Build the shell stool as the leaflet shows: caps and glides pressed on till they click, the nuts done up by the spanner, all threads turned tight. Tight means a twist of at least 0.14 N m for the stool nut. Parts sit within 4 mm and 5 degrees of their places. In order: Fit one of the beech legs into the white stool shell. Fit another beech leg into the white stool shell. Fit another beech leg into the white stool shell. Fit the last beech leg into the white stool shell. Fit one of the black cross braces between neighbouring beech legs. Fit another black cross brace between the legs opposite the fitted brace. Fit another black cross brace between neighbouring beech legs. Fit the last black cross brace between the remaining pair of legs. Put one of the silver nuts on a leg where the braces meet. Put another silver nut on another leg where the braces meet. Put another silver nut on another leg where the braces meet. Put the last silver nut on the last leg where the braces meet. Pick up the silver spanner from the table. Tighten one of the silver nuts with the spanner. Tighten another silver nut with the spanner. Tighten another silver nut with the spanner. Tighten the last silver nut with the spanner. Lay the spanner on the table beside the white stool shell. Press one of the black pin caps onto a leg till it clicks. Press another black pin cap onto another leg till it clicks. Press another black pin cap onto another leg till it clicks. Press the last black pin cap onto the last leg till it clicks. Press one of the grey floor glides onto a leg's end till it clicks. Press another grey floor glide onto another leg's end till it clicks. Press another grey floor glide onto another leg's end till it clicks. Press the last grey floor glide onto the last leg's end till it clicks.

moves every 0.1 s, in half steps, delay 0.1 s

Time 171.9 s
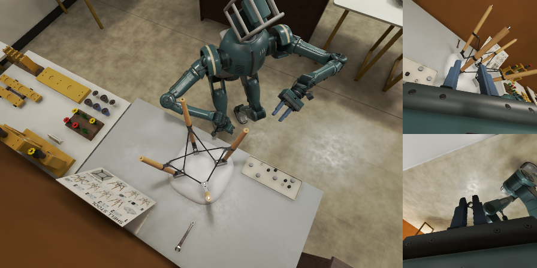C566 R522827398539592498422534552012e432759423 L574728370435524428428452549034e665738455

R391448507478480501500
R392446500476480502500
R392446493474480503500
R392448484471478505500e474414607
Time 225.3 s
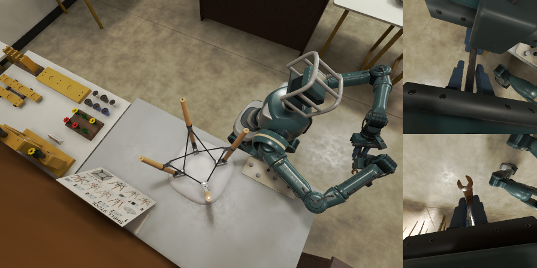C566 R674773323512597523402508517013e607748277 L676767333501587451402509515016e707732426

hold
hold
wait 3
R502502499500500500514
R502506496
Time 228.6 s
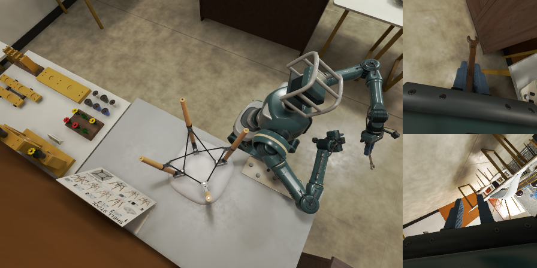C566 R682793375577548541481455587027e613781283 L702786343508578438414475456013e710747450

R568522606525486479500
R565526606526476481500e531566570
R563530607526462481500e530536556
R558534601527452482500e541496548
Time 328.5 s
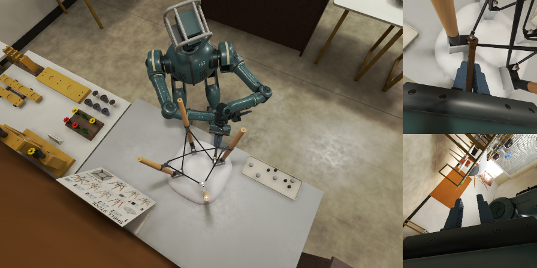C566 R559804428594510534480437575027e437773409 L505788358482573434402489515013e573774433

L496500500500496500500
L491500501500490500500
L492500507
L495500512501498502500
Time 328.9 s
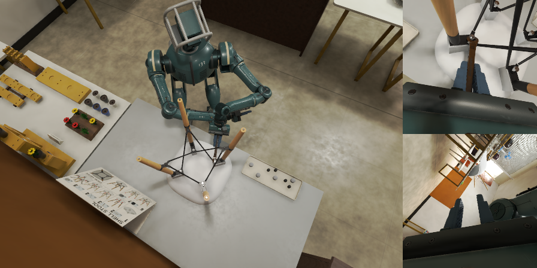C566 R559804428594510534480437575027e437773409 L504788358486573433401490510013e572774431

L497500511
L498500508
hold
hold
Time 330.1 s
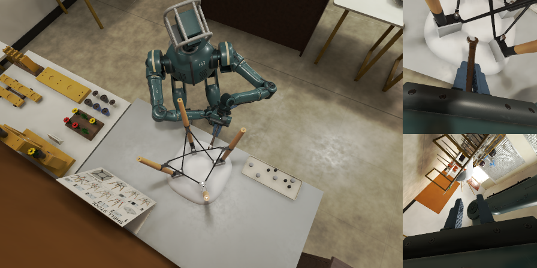C566 R539801443589502546463442573027e419777406 L501786376462573444412489546013e582774441

L482498538501556502500
R500500500499498498500 L483496531501546502500e508498509
L483500514500536500500e499496498
L477504488500520500500
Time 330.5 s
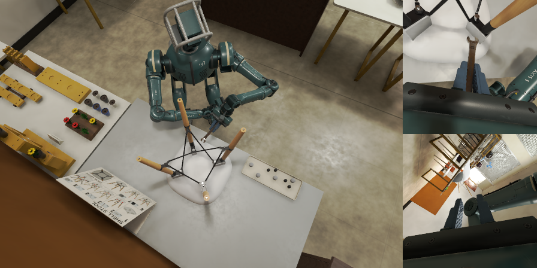C566 R538801443588501547462443573027e418777406 L497786382444573461433488573013e584774443

L473508469500506500500
L482506476
L495502491
hold
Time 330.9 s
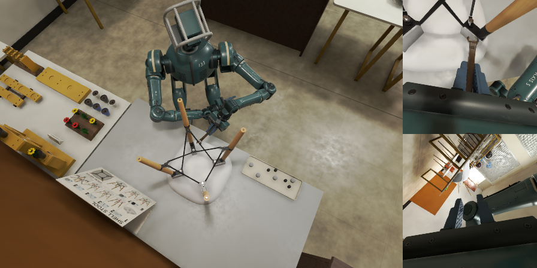C566 R538801443588501547462443573027e419777406 L493787377443573463435488575013e580775439

hold
L492494493497500499500
L484488484496502498500
L484492479
L486500480499500498500
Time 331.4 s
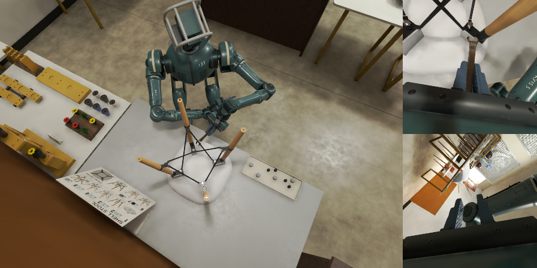C566 R538801443588501547462443573027e419777406 L491785375444573462436490576013e577774436

L491502489
hold
hold
L517500477500530500500
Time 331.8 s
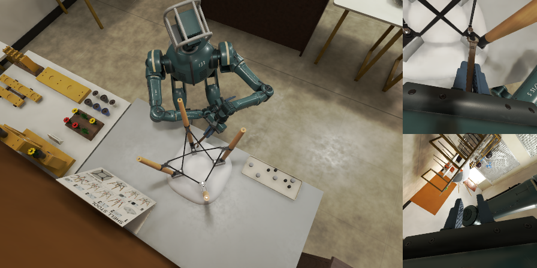C566 R538801443588501547462443573027e419777406 L490786373444574462435491576013e576774435

L527500455500560500500
L521500449499560503500
L507500459498544501500
L499504475498526501500
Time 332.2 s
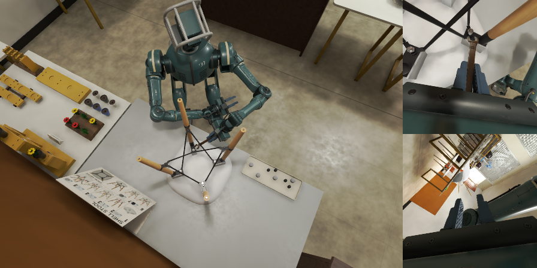C566 R538801443588501547462443573027e419777406 L494786364434574484467490594013e568774429

L498504489
L498502497
hold
L500500500
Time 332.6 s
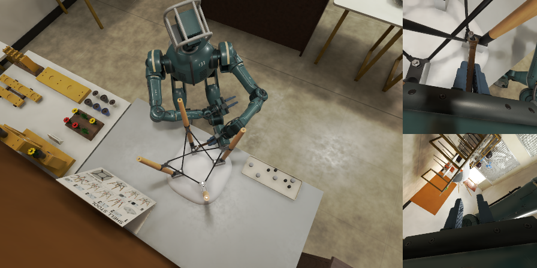C566 R538801443588501547462443573027e419777406 L493786362433573489474491596013e566774428

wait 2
L499498498499500498500
L496498498
L494500506497494499500
L494502513498486501500
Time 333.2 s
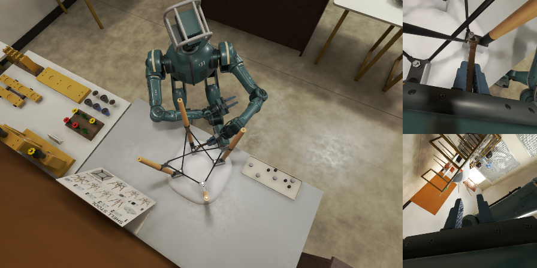C566 R538801443588501547462443573027e419777406 L493786362434574488473492596013e567773428

L491500517500476500500
L487500521500468500500
L486500520501468502500
L486500515501472502500
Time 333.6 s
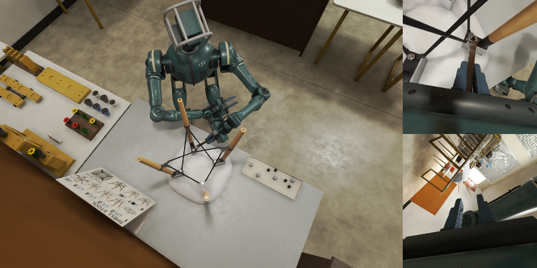C566 R538801443588501547462443573027e419777406 L490786366438574474454493589013e572774432

L490500506501482502500
L493498500500492500500
L498500492500504500500
L504498486500516500500
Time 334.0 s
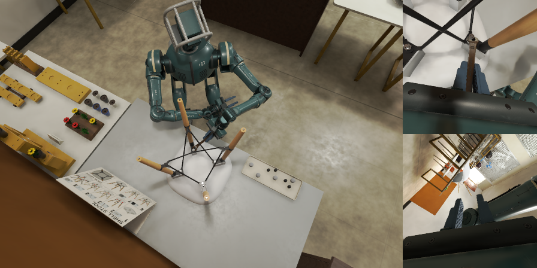C566 R538801443588501547462443573027e419777406 L488786367440573468445492583013e572774432

L511500480501528502500
L512498472500538500500
L513498470499542498500
L510500473497540499500
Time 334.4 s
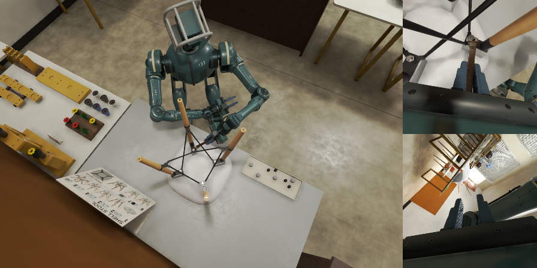C566 R538801443588501547462443573027e419777406 L491786362434574485467490594013e565773427

L510498485497526499500
L513498502497506499500
L507498521497480499500
L497500539500454500500
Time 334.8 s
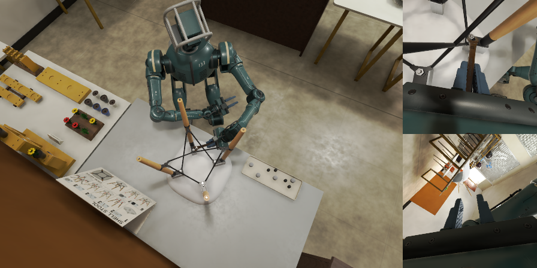C566 R538801443588501547462443573027e419777406 L493786360433574492480492598013e565773427

L484500548501438502500
L474498547501432502500
L465500539500434500500
L461500529500438500500
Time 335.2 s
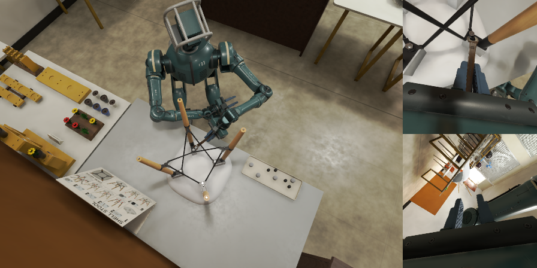C566 R538801443588501547462443573027e419777406 L489786370443573462438492578013e575772433

L473502518499458503500
L491502508499482503500
hold
hold
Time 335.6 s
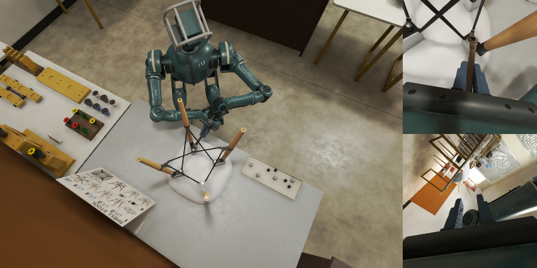C566 R538801443588501547462443573027e419777406 L484786373454572449420492560013e573772432

L489500504503488501500
L477500508503476501500
L472502511500468500500
L474502510500466500500
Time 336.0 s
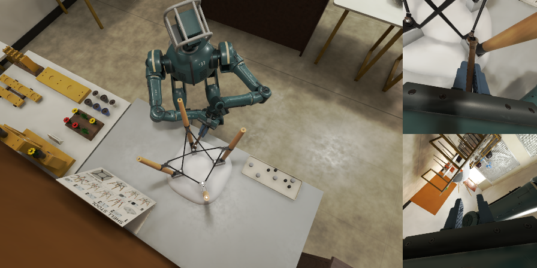C566 R538801443588501547462443573027e419777406 L481787375460573444414491549013e568771428

L475500505500470500500
L480502502499476503500
L489500502499488503500
hold
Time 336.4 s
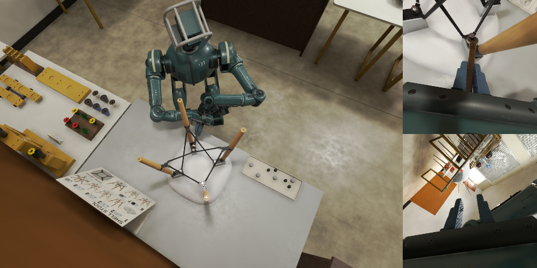C566 R538801443588501547462443573027e419777406 L477787376473572436405490529013e561770424

L498500501
hold
L498500501500500500500
L495500499500496500500
L494500494501494502500
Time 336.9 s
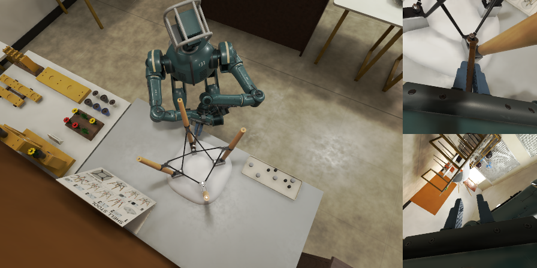C566 R538801443588501547462443573027e419777406 L477787376474572436405490528013e560770424

L502500492501504502500
L513498490500520500500
L525498488500536500500
L531498487500546500500
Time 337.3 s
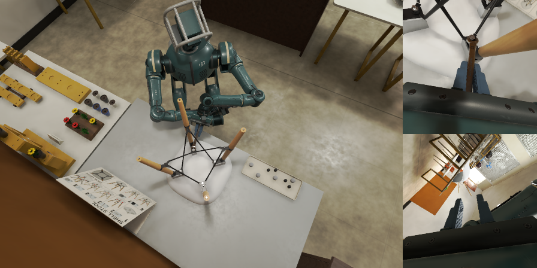C566 R538801443588501547462443573027e419777406 L478787374468573439407490536013e566771427

L534496483500552500500
L534496478500554500500
L531496473499556498500
L527500471496556498500
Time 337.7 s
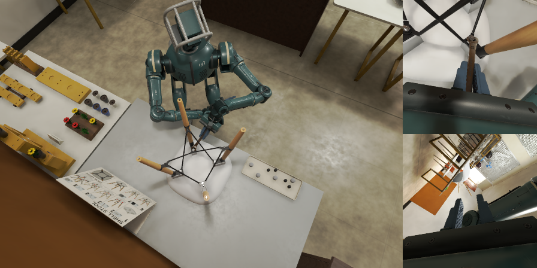C566 R538801443588501547462443573027e419777406 L485786369446573458430488570013e573772432

L522500469496554498500
L518500467496554498500
L517502465497554499500
L513500470497548499500
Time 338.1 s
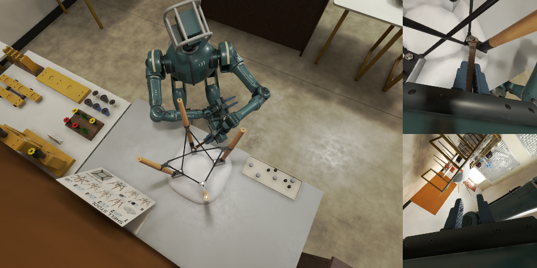C566 R538801443588501547462443573027e419777406 L490786362434573484466489593013e566772427

L513500486497528499500
L514500504497504499500
R501500502 L508498526499476498500
L493500541499452498500
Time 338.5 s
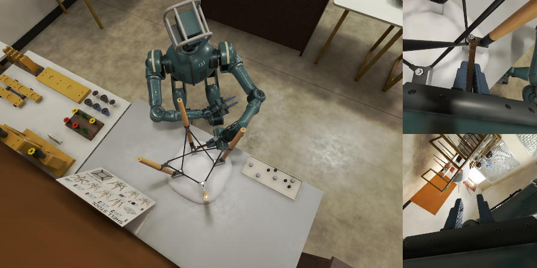C566 R538801443588501547462443573027e419777406 L493786360432573492479491597013e566772427

L481500548500438500500
L471500546500432500500
L465500539500434500500e512494509
L464502530501440502500
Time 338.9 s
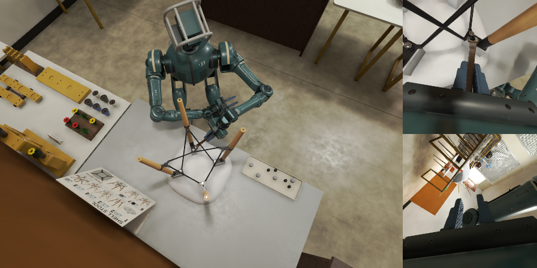C566 R538801443588501547462443573027e419777406 L488786370444573462437492577013e575771434

L477502516502462503500
L490498503501484502500
hold
hold
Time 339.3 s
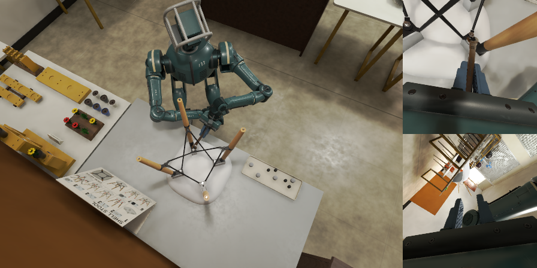C566 R538801443588501547462443573027e419777406 L484787373453573450421490560013e573771432

L490502506500488500500
L481500511500476500500
L475500512499468498500
L474500508500466500500
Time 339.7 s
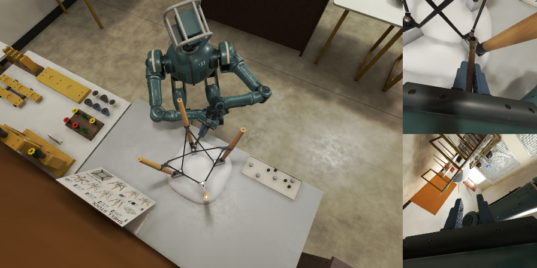C566 R538801443588501547462443573027e419777406 L481787375460573445414490550013e569770429

L478502506498470501500
L481502504499476503500
L487500498501484502500
L496500493
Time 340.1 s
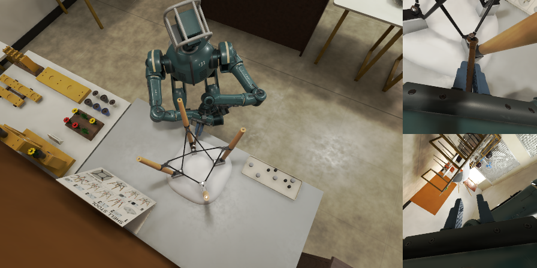C566 R538801443588501547462443573027e419777406 L477787376473572436405490529013e561769424

L507500492500508500500
L516498491500520500500
L524498489500534500500
L530498485500544500500
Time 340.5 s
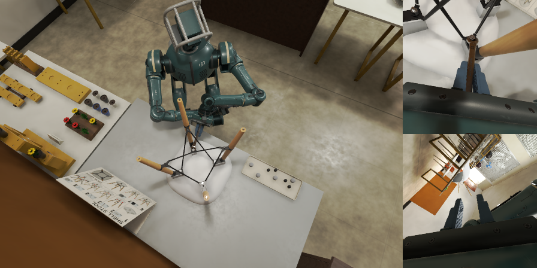C566 R538801443588501547462443573027e419777406 L479787374466573440408490539013e567770427

L533498481500550500500
L531498478497552499500
L529498474496554498500
L525498472496554498500
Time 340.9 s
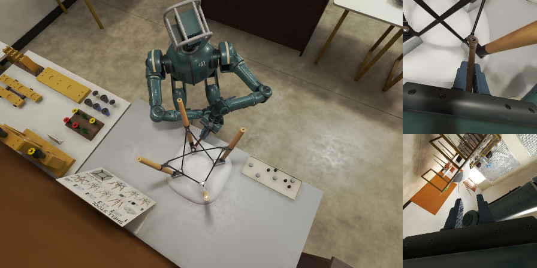C566 R538801443588501547462443573027e419777406 L485787369445573459431489572013e573772432

L522498469497552499500
L519502468497552499500
L515500466496552498500
L513500470496548498500
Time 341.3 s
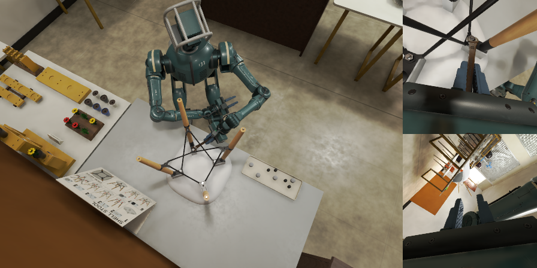C566 R538801443588501547462443573027e419777406 L490787362433573484466489593013e566772427

L513500486497526499500
L513500506497502499500
L508500526499476498500
L495500540500452500500
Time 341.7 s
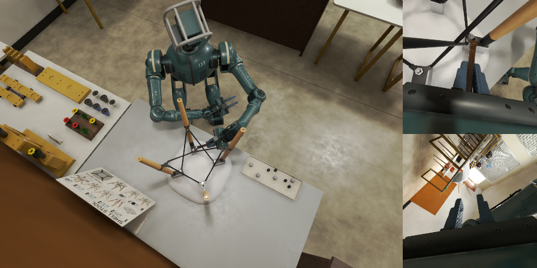C566 R538801444588501547462443573027e419777406 L493786361432573491478491597013e567772428

L483500547500438500500
L471500546500432500500
L464500537501434502500
L463500528501440502500
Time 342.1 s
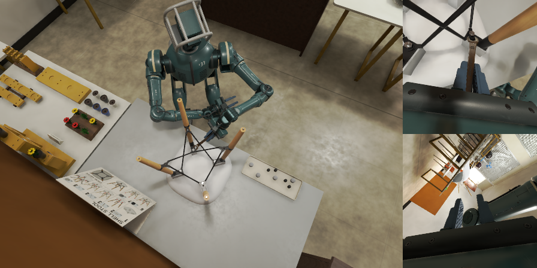C566 R538801443588501547462443573027e419777406 L488787371443573461437492577013e576770434

L474500515501460502500
hold
hold
hold
